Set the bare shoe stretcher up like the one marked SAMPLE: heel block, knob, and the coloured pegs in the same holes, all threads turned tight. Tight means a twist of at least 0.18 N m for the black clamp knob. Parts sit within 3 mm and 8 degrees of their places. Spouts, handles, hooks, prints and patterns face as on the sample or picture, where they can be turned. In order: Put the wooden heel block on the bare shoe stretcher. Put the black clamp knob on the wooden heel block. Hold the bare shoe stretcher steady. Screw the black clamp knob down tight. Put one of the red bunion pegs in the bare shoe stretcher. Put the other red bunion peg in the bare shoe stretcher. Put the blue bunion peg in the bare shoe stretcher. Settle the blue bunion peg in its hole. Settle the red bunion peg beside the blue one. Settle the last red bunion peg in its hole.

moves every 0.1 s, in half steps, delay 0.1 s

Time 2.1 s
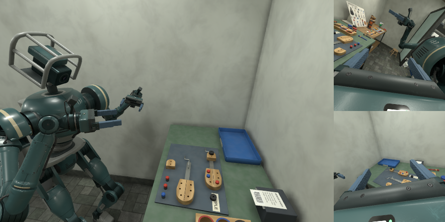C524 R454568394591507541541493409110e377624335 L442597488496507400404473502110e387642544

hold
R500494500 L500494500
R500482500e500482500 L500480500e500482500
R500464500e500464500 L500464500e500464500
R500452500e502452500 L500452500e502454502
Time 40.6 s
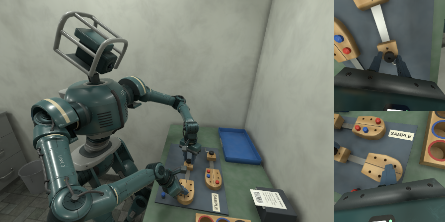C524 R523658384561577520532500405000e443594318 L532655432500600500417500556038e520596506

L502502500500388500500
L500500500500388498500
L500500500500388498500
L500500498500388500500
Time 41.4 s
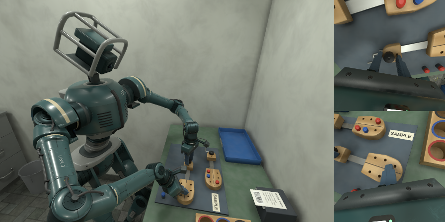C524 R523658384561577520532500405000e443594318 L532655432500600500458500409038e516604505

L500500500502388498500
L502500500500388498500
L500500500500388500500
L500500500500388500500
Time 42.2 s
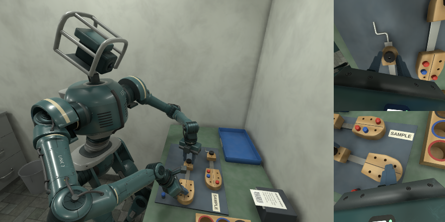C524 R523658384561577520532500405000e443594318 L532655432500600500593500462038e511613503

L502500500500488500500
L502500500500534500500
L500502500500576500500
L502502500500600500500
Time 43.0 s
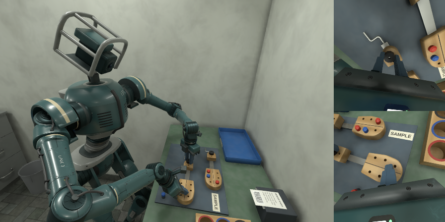C524 R523658384561577520532500405000e443594318 L532655432500600500536500407027e514607505

L502502498500612502500
L502502498500612500500
L502502498500612500500
L502502498498612500500
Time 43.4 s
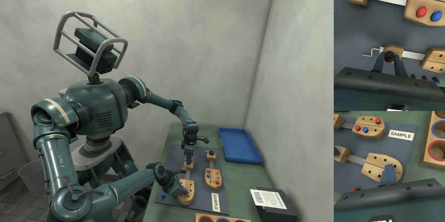C524 R523658384561577520532500405000e443594318 L532655432500600500456500410027e516603506

L502502498498614502500
L502502498500612502500
L502502498500610502500
L502502498500612502500
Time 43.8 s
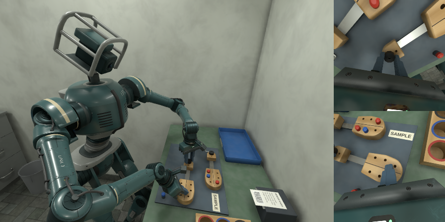C524 R523658384561577520532500405000e443594318 L532655432501600500404501471027e518599506

L500502498500614502500
L500502498500614502500
L500502498500612504500
L500502498500612504500
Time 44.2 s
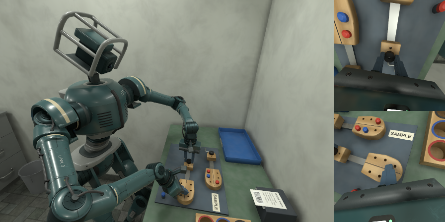C524 R523658384561577520532500405000e443594318 L532656432501600500414501550027e519596506

L500500498500612502500
L500500498502612502500
L500502498502614502500
L500502498502612502500
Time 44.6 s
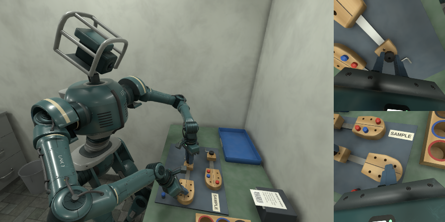C524 R523658384561577520532500405000e443594317 L532656432501600499478501598027e521593506

L500500498502612502500
L500500498502612502500
L500500498500614502500
L500500500500608500500
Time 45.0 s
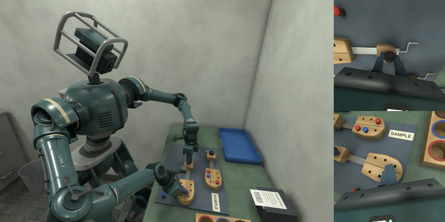C524 R523658384561577520532500405000e443594317 L532656432500600500556500583027e522591506

L500500500500590500500
L500500500500566500500
L500500500500536500500
hold
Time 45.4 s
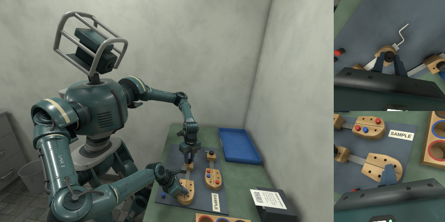C524 R523658384561577520532500405000e443594318 L532656432500600500591500540027e522590506

hold
hold
L500500500500478500511
L500500500500452500500
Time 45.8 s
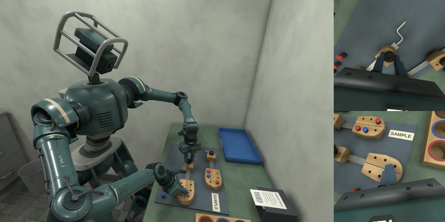C524 R523658384561577520532500405000e443594318 L532656432500600500594500535027e522589506

L500500500500426500500
L500500500500406500500
L500500500500396500500
L502502500500394500500e498506498
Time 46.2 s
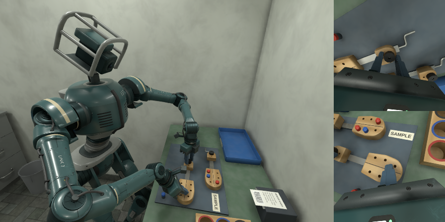C524 R523658384561577520532500405000e443594318 L532656432500600500558500582038e521592506

L502502500500392500500
L502502500500394500500
L500502500502394500500
L500500500502394500500
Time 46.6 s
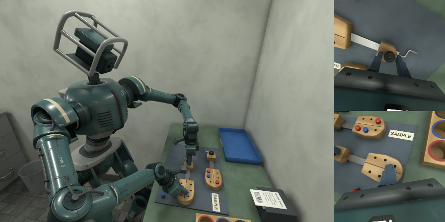C524 R523658384561577520532500405000e443594318 L532656432500600500483500599038e520594506

L502500498500394498500
L502500500500394498500
L500502500500394500500
L500502500500394500500
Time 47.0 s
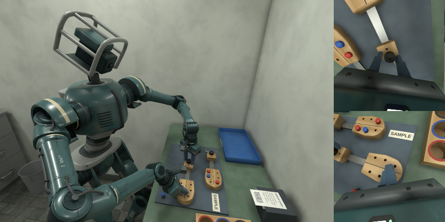C524 R523658384561577520532500405000e443594318 L532656432500600500419500558038e519597506

L500502500500394500500
L502500500500394498500
L502500500500394498500
L500500500500394500500
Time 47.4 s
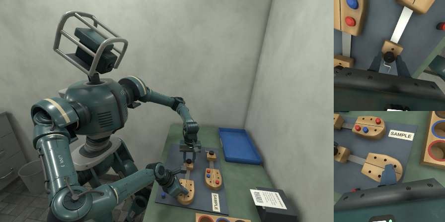C524 R523658384561577520532500405000e443594318 L532656432500600500401500485038e518600506

L500502500500394500500
L502500500500392500500
L500500500502392500500
L500502500502392500500
